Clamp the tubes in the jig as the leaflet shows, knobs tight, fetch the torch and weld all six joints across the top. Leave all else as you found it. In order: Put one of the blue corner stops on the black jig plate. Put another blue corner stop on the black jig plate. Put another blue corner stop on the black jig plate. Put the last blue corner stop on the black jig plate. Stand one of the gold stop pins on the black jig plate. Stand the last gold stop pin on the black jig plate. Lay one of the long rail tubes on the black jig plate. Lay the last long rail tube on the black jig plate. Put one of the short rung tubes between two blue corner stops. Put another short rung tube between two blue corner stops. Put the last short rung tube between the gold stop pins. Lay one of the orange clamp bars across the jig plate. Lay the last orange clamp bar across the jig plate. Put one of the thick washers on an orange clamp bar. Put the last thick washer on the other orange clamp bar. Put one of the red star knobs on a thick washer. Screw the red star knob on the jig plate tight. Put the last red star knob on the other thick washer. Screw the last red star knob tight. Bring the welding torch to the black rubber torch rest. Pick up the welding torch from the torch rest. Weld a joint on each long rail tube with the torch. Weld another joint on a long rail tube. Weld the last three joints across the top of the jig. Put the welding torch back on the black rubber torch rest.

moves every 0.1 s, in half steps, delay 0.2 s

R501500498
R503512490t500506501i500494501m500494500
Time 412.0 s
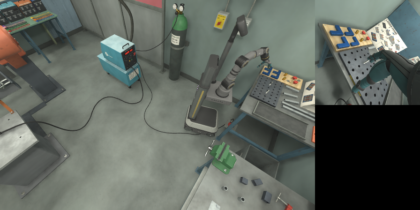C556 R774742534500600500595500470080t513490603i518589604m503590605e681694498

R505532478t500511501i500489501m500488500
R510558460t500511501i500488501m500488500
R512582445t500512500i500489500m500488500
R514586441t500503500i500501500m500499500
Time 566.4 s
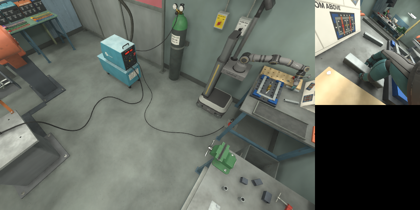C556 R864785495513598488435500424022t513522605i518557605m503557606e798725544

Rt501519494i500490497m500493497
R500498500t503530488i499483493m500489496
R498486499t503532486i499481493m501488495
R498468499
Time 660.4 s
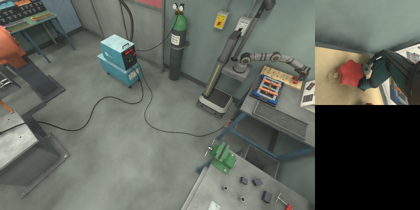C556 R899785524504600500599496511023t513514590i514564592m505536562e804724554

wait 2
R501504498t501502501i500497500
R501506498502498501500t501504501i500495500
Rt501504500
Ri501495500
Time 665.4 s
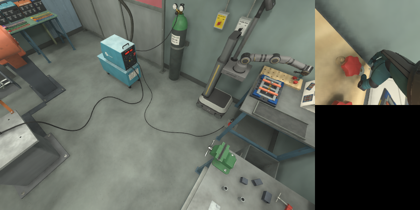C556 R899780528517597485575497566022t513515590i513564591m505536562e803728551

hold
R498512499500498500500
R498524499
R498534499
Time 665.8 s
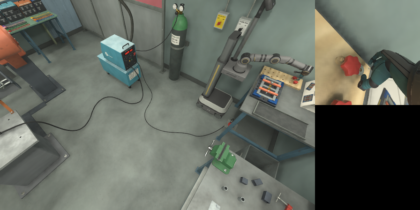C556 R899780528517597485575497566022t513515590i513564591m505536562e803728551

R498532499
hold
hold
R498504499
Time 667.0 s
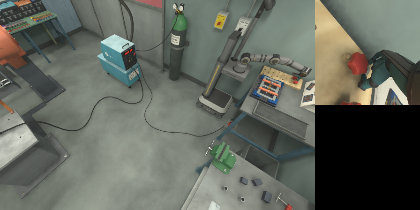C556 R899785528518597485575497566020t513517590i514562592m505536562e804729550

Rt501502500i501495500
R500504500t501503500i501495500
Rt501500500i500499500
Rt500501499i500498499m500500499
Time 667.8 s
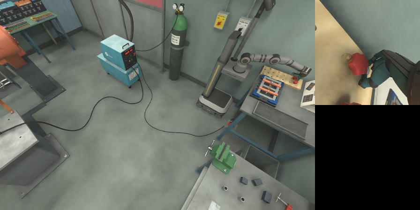C556 R899785528518597485575497566014t514520590i514556591m505536561e804729550

hold
hold
Rt500503499m500500497
hold
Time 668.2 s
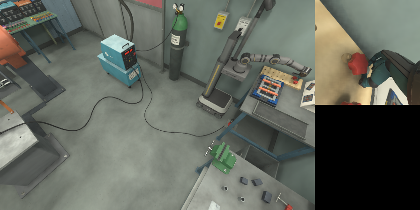C556 R899785528518597485575497566013t514520590i515556591m505537557e804729550

hold
Rm500500498
hold
R500502500
R500494500m500501499
R500482500
R500472500
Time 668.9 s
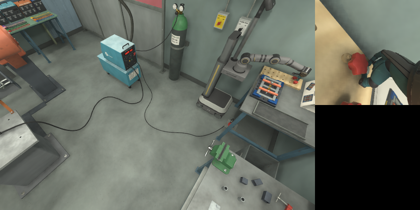C556 R899785528518597485575497566013t514520591i515556592m505537553e804729550

R498462499
R498450499
R495440497t500501499i500497499m500500501
R473432487500502500500m500500502
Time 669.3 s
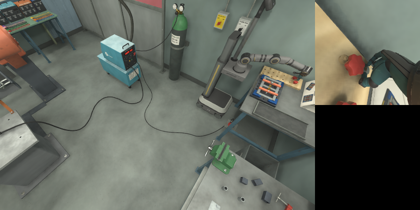C556 R899782528517597485575497566014t514521591i515556592m505538553e803728551

R444432474500506500500m500499503
R403448456500508500500
R372468446500510500500e416372504
R350488436500512500500e409384505
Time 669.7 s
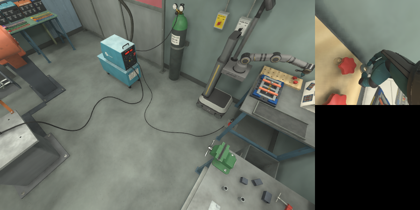C556 R896772527517597485575497566013t514521591i514556592m505537555e801721551

R342496434502514501500i501496498
R340498431502514501500t500502499i501495498
R340500431502514501500m500501499
R340500431501514503500t500503499m500501498
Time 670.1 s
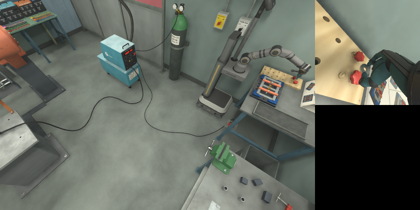C556 R873768517517597484580496560013t514521591i514556592m505537556e784699551

R341500432501514503500
R341500432501514503500t499503498i501495498m500500498
R342500430501514503500
R341500429500514500500
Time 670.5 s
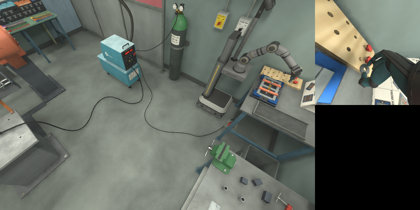C556 R848768506516597483584496554014t514521591i514556592m505538554e772692552

R342500430500514500500
R341500429500514500500
R342500430501514503500
R344500431501514503500
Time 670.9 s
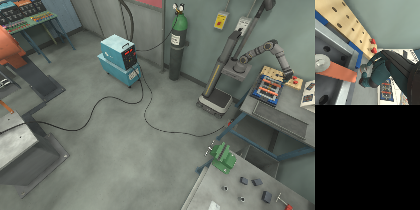C556 R824768496515597481588496548013t514521591i515556592m505537553e763688552

R348500435501514503500
R365500442502512501500
R387500452500510500500t499501499i500496498
R415504463t499500499i500497499m500500502
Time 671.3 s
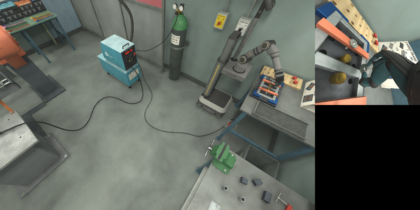C556 R800768485513597481591496541013t514521591i515556592m505537553e758688549

R443508476500504500500
R467508484m500500503
R484506491t500501499
hold
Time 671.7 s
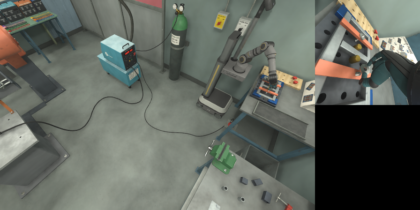C556 R787769480512597480592496538014t513520591i514556592m505537554e755689547

hold
hold
hold
hold
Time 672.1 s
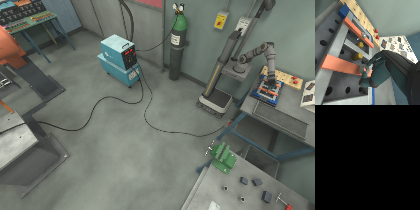C556 R785770479512597481593496537014t513520590i514556592m505537556e755690546

hold
R502500501
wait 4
R501500498511502506500
R502498496521502512500
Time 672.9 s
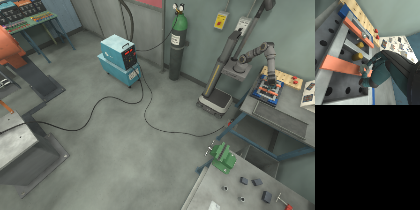C556 R785770479512597481593496537014t513520590i514556592m505537556e755690546

R503498495531502515500e524526468
R503498495534502516500
R503498495536502517500
R503498495536502517500
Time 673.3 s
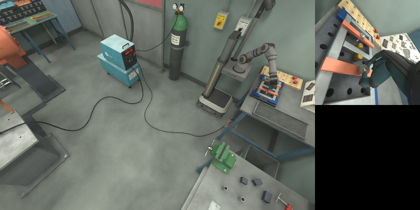C556 R785770479507599491593497536014t513520590i514556592m505537556e757691543

R503498495534502516500
R502500496532500513500t501502500i500497499m500500501
R501500498522500510500t501502500
Rt501504501i500496501m500499506
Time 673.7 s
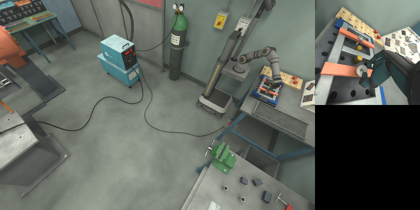C556 R786769479498600510594499535012t513521590i515554591m505537556e760697537

Rt501504501
Rt500504501i500496501
Rt500504500i500495500
Ri501494500
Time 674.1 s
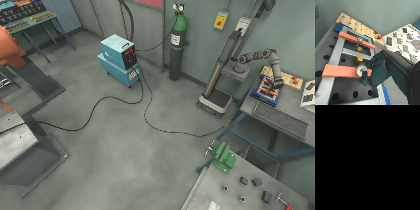C556 R785769479495598517594499535006t514525591i515550592m505536561e761700534

Rt500503499i500500499
Rt500503500
Rt500504500
Rt500504500i500501500
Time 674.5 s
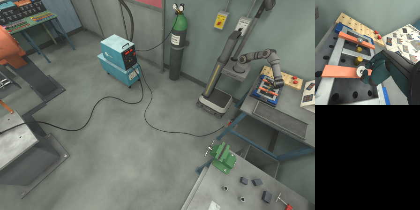C556 R785769479495598517594499535001t514529590i515548591m505536562e761700534

Rt500505500
Rt500504500
R500498500t500504500
R496494498t500500499i500499500
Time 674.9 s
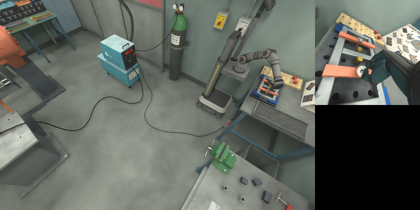C556 R785769479495598517594499535000t514534591i515549591m505536562e761700534

R494492494t501502498i501496499m500500499
R491490495t500502500i500497500m500501500
R489494496i500496500
R487496500i500496501m500500501
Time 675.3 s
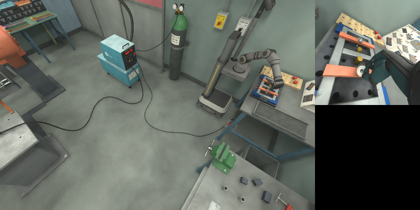C556 R785768479495598517594499535000t515535590i516547591m505536562e761700534

R485500499t500501499i500498499m500499500
R487504500t501502498i501497498m500500498
R491508500t501503498i501497498m500500497
R496510500m500500497
